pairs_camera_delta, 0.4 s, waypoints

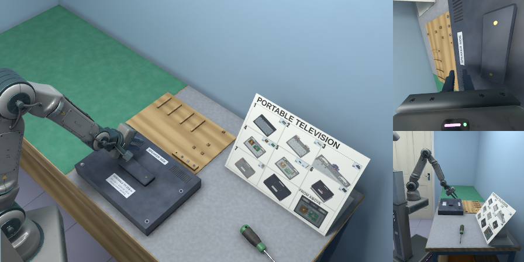R -205 46 1520, 46 13 88, -51 85 15, 18. Base. Camera 1286, -1 -66 -75

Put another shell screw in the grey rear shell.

position x=+100 y=+5 z=+21 rotation rx=-22.4 ry=-13.2 rz=-15.5 | base forward=+0 left=+0 turn_left=+0.0
